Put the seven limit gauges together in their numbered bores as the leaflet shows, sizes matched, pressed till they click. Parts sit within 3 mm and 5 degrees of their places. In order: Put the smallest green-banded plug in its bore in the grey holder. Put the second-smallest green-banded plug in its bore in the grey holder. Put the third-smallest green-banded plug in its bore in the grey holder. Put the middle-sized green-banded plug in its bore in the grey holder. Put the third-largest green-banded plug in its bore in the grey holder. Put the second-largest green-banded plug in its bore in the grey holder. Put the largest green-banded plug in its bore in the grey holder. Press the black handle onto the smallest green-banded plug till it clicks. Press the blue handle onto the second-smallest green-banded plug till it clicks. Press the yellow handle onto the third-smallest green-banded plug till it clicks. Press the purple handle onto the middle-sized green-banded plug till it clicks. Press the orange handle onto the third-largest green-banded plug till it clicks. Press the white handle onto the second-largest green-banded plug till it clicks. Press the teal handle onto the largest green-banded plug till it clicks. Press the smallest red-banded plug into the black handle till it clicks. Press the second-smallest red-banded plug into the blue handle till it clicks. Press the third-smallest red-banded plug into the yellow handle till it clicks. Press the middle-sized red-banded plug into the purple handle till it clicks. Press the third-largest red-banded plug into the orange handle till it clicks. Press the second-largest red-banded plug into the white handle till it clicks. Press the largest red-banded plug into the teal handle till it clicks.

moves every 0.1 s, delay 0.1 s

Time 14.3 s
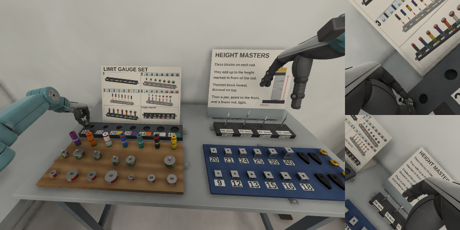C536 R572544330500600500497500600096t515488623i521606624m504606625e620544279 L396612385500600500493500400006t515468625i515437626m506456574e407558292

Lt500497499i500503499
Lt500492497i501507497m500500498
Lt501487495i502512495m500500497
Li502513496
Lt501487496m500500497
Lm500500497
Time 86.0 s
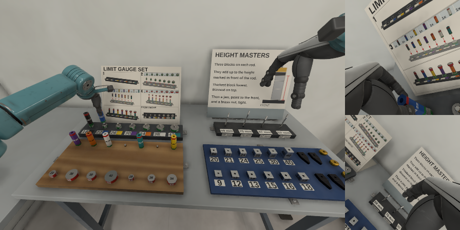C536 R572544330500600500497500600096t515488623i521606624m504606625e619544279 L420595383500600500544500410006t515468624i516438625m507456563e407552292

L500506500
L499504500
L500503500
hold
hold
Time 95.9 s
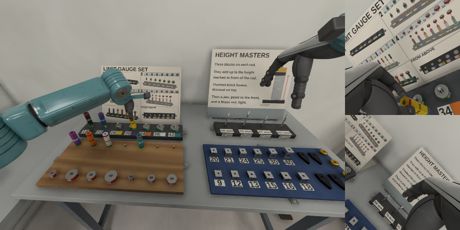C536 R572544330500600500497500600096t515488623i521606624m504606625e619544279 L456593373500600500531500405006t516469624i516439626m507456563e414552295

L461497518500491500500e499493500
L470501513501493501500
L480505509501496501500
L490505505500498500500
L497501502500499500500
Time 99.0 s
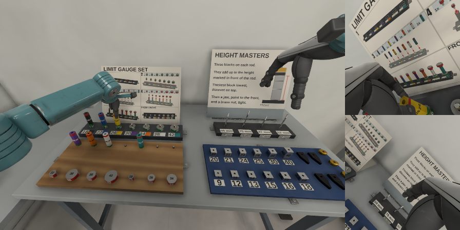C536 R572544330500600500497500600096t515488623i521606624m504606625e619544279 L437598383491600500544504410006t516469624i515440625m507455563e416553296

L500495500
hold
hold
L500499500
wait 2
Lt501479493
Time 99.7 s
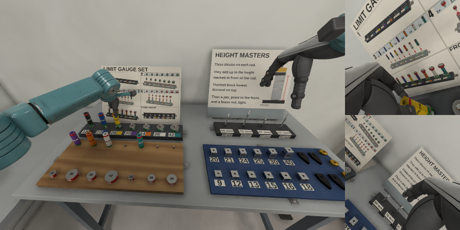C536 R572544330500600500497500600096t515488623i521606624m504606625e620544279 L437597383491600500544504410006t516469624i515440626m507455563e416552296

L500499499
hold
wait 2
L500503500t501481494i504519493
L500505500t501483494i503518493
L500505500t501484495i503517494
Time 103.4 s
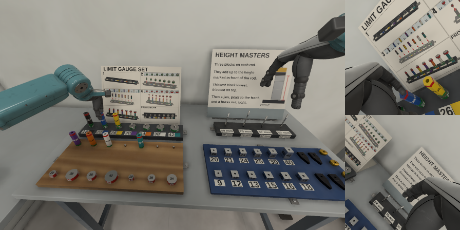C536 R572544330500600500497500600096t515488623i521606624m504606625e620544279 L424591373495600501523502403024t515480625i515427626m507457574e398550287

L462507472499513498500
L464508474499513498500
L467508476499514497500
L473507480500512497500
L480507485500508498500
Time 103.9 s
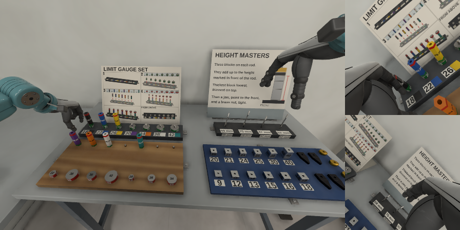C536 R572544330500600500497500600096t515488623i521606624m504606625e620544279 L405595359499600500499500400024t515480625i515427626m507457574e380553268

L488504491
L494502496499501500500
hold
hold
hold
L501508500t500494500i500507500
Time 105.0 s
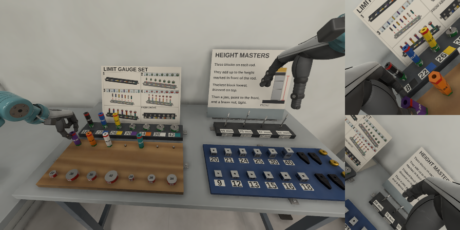C536 R572544330500600500497500600096t515488623i521606624m504606625e620544279 L400603356500600500494500400013t515473625i515434626m507457574e377555262

Lt500495500i501508500
Lt500497499i501505499
L500501500t501492497i502510496m500500499
Lt501487495i502514494m500500497
Lt502485496
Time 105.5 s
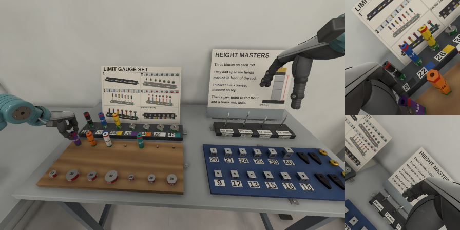C536 R572544330500600500497500600096t515488623i521606624m504606625e620544279 L401604356500600500494500400007t515471625i516440626m507457574e377556262

Lm500500497
Lm500500497
L500499500t501487496m500500497
L500494500m500500497
L501487501500501500500
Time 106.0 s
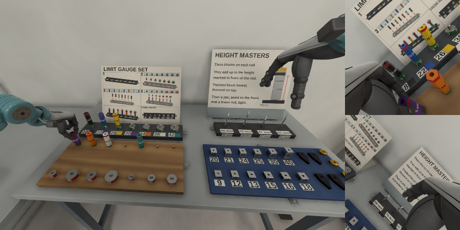C536 R572544330500600500497500600096t515488623i521606624m504606625e620544279 L401604356500600500494500400006t515470624i516440625m507456569e377556262

L509481504500505500500t502486496m500500497e502491506
L519480509500509500500
L532484516500511500500
L541489520500511500500m500500497
L545491522500511500500
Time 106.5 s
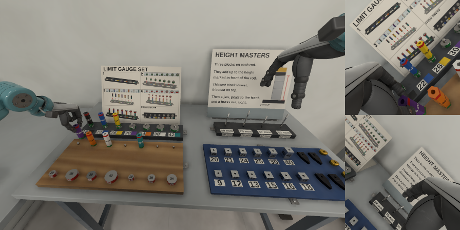C536 R572544330500600500497500600096t515488623i521606624m504606625e619544279 L408596359500600500483500401007t515470624i516440625m507456565e379553267

L546491522500511500500
L546491522500511500500m500499499
L546492522501511500500
L546495522501512500500e533495528
L545499522500512500500
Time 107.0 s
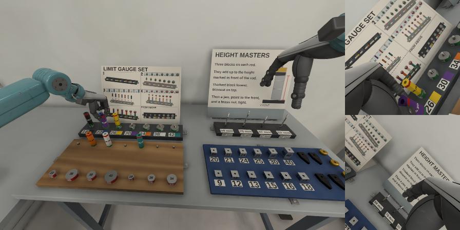C536 R572544330500600500497500600096t515488623i521606624m504606625e619544279 L432591370500600500463500407007t515470624i516440625m507455563e394553283

L542501520500511500500
L537503518501510500500
L528505514501508500500
L518508509501505500500
L509506504
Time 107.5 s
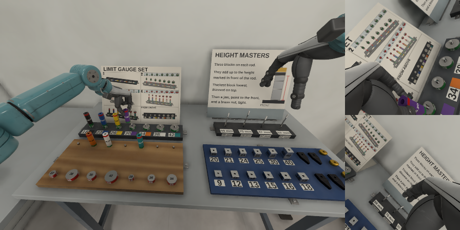C536 R572544330500600500497500600096t515488623i521606624m504606625e619544278 L453592380500600500446500416007t516470624i516440625m507455563e412552295

hold
L500500500500500500500
hold
hold
L499503500
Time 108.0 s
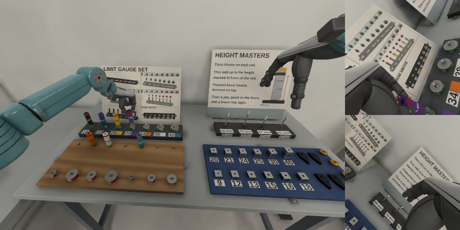C536 R572544330500600500497500600096t515488623i521606624m504606625e619544279 L455594381500600500444500417007t516470624i516440625m507455563e415553296

L499506500
L499507500
L500506500
L500506500
L500505500
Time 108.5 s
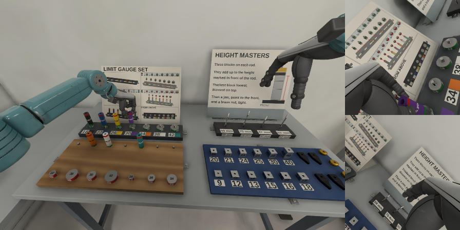C536 R572544330500600500497500600096t515488623i521606624m504606625e620544278 L455597381500600500445500417007t516470624i516440625m507455563e415554295

hold
hold
hold
L500504500t502481494i503518493
L500508500t502479493i503520492
L500510500t502478493
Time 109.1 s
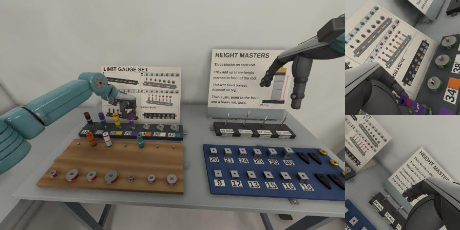C536 R572544330500600500497500600096t515488623i521606624m504606625e620544279 L455599381500600500445500417007t516470624i516440625m507455563e415555295

L500510499i504521492
L499512499
L499513500
L499513500t502479493
L500511499
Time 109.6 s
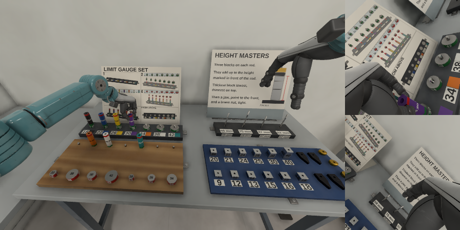C536 R572544330500600500497500600096t515488623i521606624m504606625e620544279 L455600382501600501445501417006t515469624i518441626m507455563e415557296

L500506499
L500499499
L500496500
L500494500
L500494499
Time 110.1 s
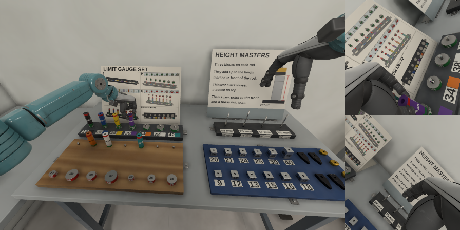C536 R572544330500600500497500600096t515488623i521606624m504606625e620544278 L455599381500600500445500417006t515469624i518440626m507455563e415556295

L500496499
hold
hold
L500502500t503481494i501519492
L500505500t503483495i501518493
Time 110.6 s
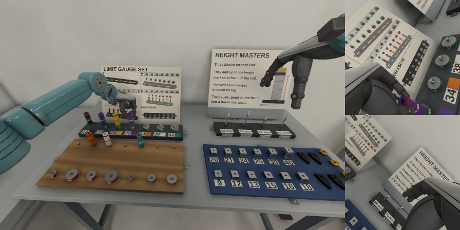C536 R572544330500600500497500600096t515488623i521606624m504606625e620544278 L455598381500600500445500417006t514469624i518440626m507455563e414555295

Lt503484495i501517493
Lt503485495i501516494
Li501515494
L500500500t502485496i502515495
Lt501485496
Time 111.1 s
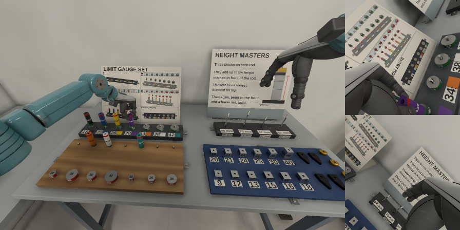C536 R572544330500600500497500600096t515488623i521606624m504606625e620544278 L455600381500600500445500417007t516470624i516441625m507455563e414556295

Lt501486496i502514495
Lt501493498i501508497
Lt500501500i500501500
Li500499500
Lt500501500i500499500
Lt500502500i500498500
Lt500503500i499498500
Lt500508500i499489499m500501504
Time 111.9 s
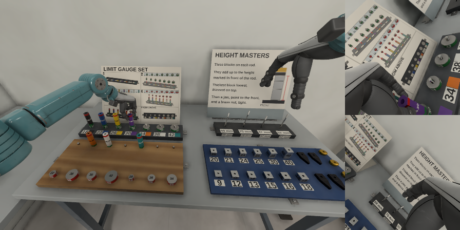C536 R572544330500600500497500600096t515488623i521606624m504606625e620544278 L455600381500600500444500417011t515473624i515438626m507455563e415556295

Lt500509500i500488499
Lt500505500i500491500m499501508
Lt500502500m499501507
Li500499500m500500506
Lm500500502
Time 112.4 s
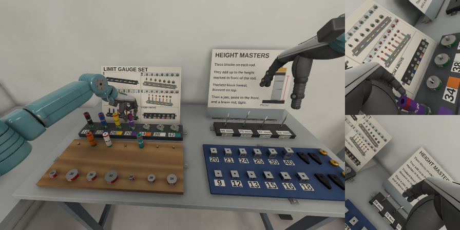C536 R572544330500600500497500600096t515488623i521606624m504606625e620544279 L455600381500600500445500417024t515480624i515426626m506457571e415556295

Lm500499502
hold
L500496500
L500490500m500500501
L498484498500497500500e494489499
L493479494500492500500
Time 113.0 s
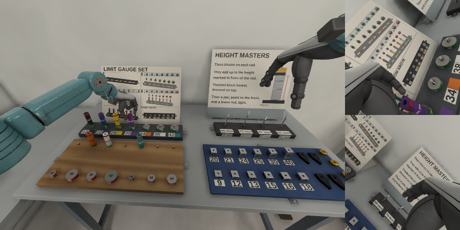C536 R572544330500600500497500600096t515488623i521606624m504606625e620544278 L455597381500600500445500417024t515480624i515426625m506456574e415555295

L483482488500488500500
L471491479500487500500
L463500473499486500500
L461505471499486500500
L462506472500487500500
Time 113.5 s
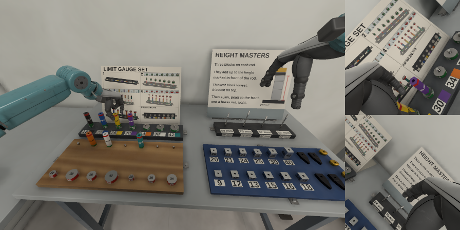C536 R572544330500600500497500600096t515488623i521606624m504606625e620544279 L442592372500600500465500406024t515480624i515426625m506457574e400552288

L462506472500487500500e467498470
L463506473499487500500
L466506475499487500500
L472505480499489500500
L479505485500492500500
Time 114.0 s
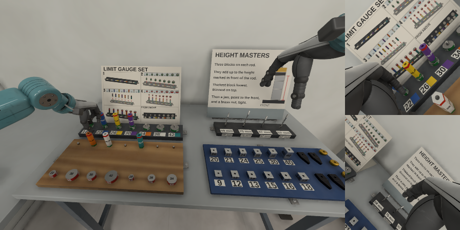C536 R572544330500600500497500600096t515488623i521606624m504606625e620544279 L423595358500600500488500401024t515480624i515426625m506457574e383552273

L488504491500496500500
L495502496
hold
hold
L500508500t500497500i500502500
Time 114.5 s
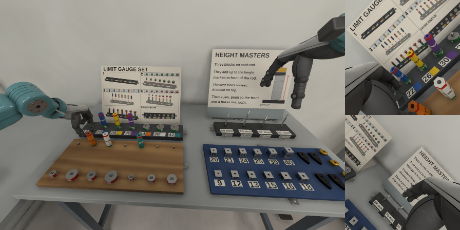C536 R572544330500600500497500600096t515488623i521606624m504606625e619544279 L418596355500600500493500400024t515480624i515426625m506457574e379552267

L500516500t500495500i500505500
L500519500t500495500
L500515500t500495500i500505500
L500510500t500496500i500505500
L500506500t500496500
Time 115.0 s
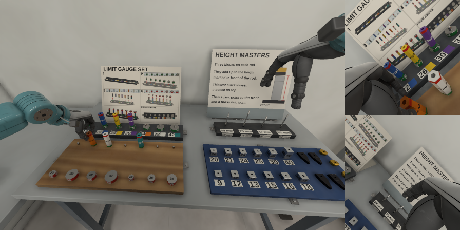C536 R572544330500600500497500600096t515488623i521606624m504606625e619544279 L418603355500600500493500400016t515475624i515431625m506457574e379555267

Lt500496500i500505500
Lt500495500i500505500
Li500505500
Lt500496500i500505500
Lt500498499i500503499
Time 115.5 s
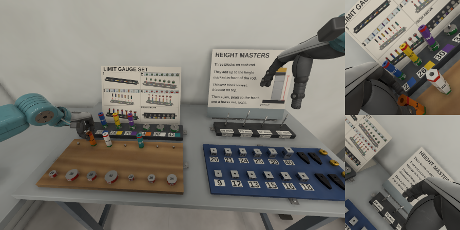C536 R572544330500600500497500600096t515488623i521606624m504606625e619544279 L418604355500600500493500400008t515470625i515437626m506457574e379555267

Lt500493498i501507498m500500498
Lt501488496i502511496m500500497
L500499500t501486496i502512496
L500493500t501486496i502512496m500500497
L502486501m500500497
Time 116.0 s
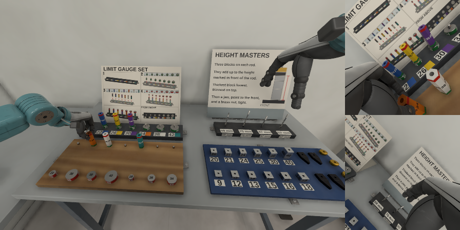C536 R572544330500600500497500600096t515488623i521606624m504606625e620544279 L418604355500600500493500400006t515469624i516439625m506456572e379555267

L509482504500504500500m500500497
L519481509500509500500i502512496m500500497
L531484516500511500500
L541488520500511500500m500500497e522495528
L546491522500511500500e527495531
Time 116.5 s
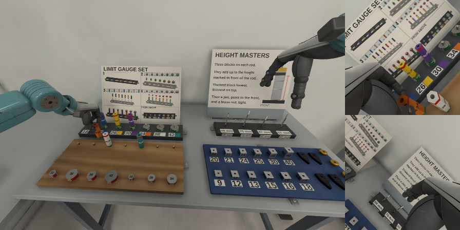C536 R572544330500600500497500600096t515488623i521606624m504606625e620544279 L428595359500600500481500402006t515468624i516439625m506456567e383553272

L546491522500511500500m500500497e530496530
L546492522500512500500e533497529
L546492522500512500500
L546495522501511500500t502487496m500499498
L545498522501511500500
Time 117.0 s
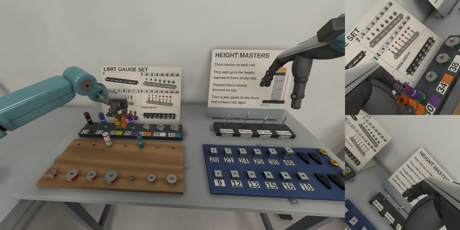C536 R572544330500600500497500600096t515488623i521606624m504606625e620544279 L452591371500600499461499408006t515468624i516439625m507456564e400551288

L542501520500511500500
L537503518500511500500
L528505513501508499500
L519508509501505499500
L509506505
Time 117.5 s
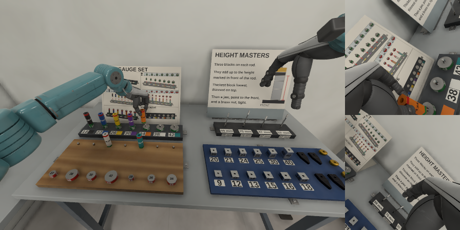C536 R572544330500600500497500600096t515488623i521606624m504606625e619544278 L471593379500600500445500416006t516468624i516439625m507455563e420552298

hold
hold
hold
hold
hold
L499504500
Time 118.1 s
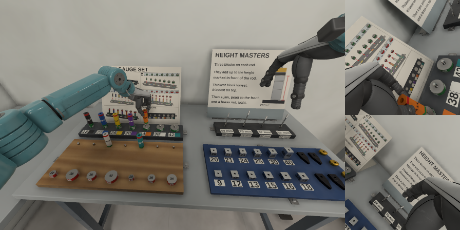C536 R572544330500600500497500600096t515488623i521606624m504606625e620544278 L473594380500600500444500417006t516468624i516439625m507455563e423553298

L498507500
L498508501
L500506501
L501506500
L500505499
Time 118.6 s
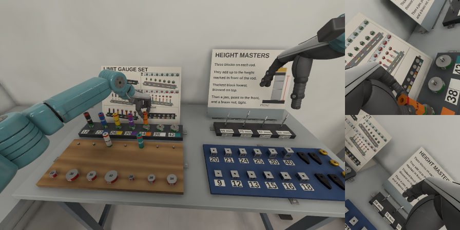C536 R572544330500600500497500600096t515488623i521606624m504606625e620544278 L472597380500600500444500417006t516468624i516439625m507455563e423554298

hold
L500501500
hold
hold
hold
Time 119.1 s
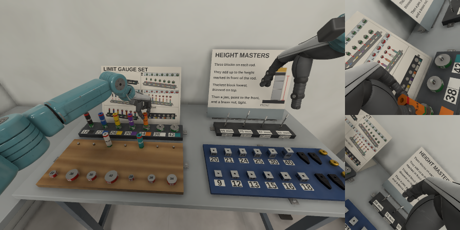C536 R572544330500600500497500600096t515488623i521606624m504606625e619544278 L472598380500600500444500417006t516468624i516439625m507455563e423555298

L500503500t502481494i503518494
L500507500t502480493i503519493
L500510500t502479493i503520493
L500511500
L499512500i503520492
L499513500
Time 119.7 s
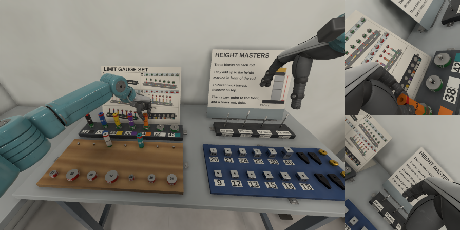C536 R572544330500600500497500600096t515488623i521606624m504606625e619544279 L472600381501600501444501417006t515468624i516439625m507455563e423556298

L499513500
L499512500499500501500
L499506501
L499499501e500495501
L499496501e499493501
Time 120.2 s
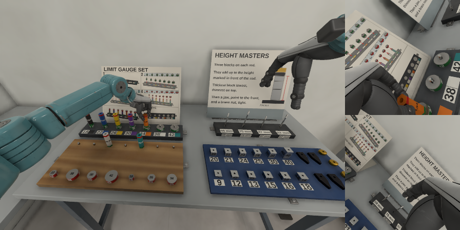C536 R572544330500600500497500600096t515488623i521606624m504606625e620544279 L472600381500600501444501417006t515468624i516440625m507455563e423556299

L499494500
L500494500
hold
hold
hold
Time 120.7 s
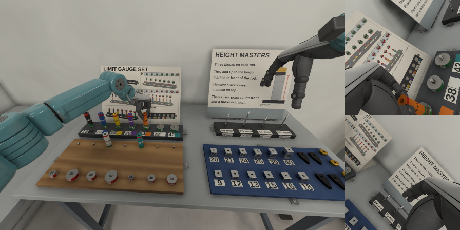C536 R572544330500600500497500600096t515488623i521606624m504606625e619544279 L472598380500600500444500417006t515469624i516440625m507455563e423554298

hold
L500502499t502481494i503517494
L500505500t501482494i502516494
L500504500t501484495i502515495
Lt501485495i502514495
hold
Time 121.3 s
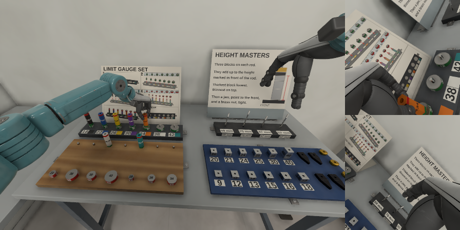C536 R572544330500600500497500600096t515488623i521606624m504606625e619544278 L472600380500600500444500417006t515468624i515439625m507455563e423555298

Lt501486496i502513496
hold
L500501500t500493498i501507498
Lt500500499i500501500
Lt500501500i500499500
Lt500501500i500498500
Lt500501500i500498500
Lt500502500i500497500
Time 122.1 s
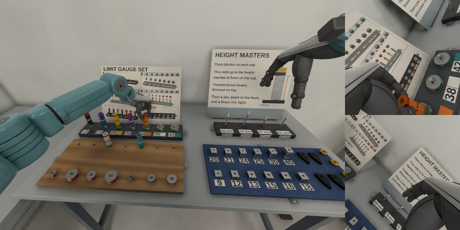C536 R572544330500600500497500600096t515488623i521606624m504606625e619544279 L472600380500600500444500417010t515471624i515437625m507455563e423555298

L500500500t500508500i500492500m500501504
Lt500511500i500490500
Lt500508500m500501509
Lt500503500m500501507
Lm500500506
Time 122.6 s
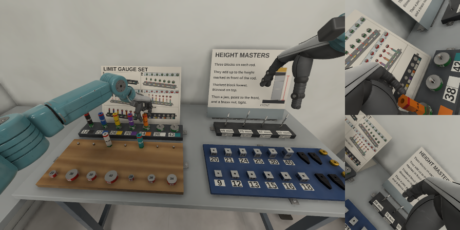C536 R572544330500600500497500600096t515488623i521606624m504606625e619544279 L472600380500600500444500417024t515481624i515427625m507457569e423555298

Lm500500503
hold
Lm500500501
L500496500
L500490500
L497483498500497500500
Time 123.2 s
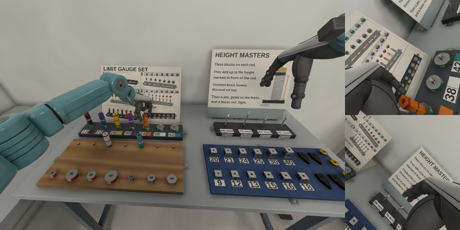C536 R572544330500600500497500600096t515488623i521606624m504606625e619544279 L472599380500600500444500417024t515480624i515426625m507457574e423555298

L493478495500492500500
L484481488500488500500
L472491479500486500500
L463500473500486500500
L461504471500487500500
